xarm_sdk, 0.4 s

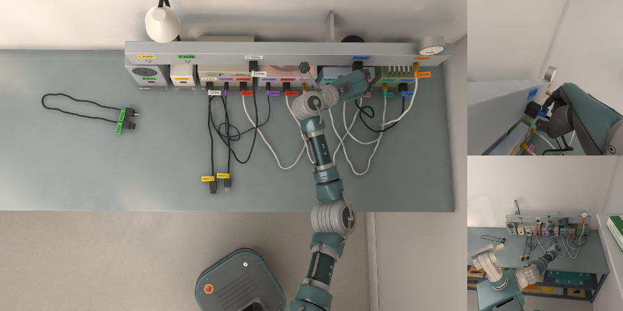R 542 -751 1081, 13 -66 -74, -30 -74 60, 12, tips 15 27 124, 15 65 125, 7 44 73, -10 41 65, -21 39 59. Base. Camera 420 -220 2125, 11 -8 -99, -54 -84 0
arm.set_servo_cartesian([541.6, -750.9, 1081.1, 141.0, -17.1, -8.9])
arm.set_gripper_position(108)
arm.move_thumb(14.7, 27.4, 124.4)
arm.move_index(14.9, 65.5, 125.3)
arm.move_middle(6.7, 43.7, 73.1)
arm.move_ring(-9.9, 40.9, 64.8)
arm.move_little(-21.1, 38.9, 59.0)
base.move(0.0, 0.0, 0.0)

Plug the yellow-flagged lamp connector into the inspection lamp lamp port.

arm.set_servo_cartesian([535.7, -739.2, 1091.9, 142.6, -19.2, -8.4])
arm.set_gripper_position(151)
arm.move_thumb(14.8, 24.6, 124.4)
arm.move_index(14.9, 68.3, 125.3)
arm.move_middle(5.7, 43.7, 74.5)
arm.move_ring(-9.9, 39.9, 65.8)
arm.move_little(-21.6, 39.5, 58.9)
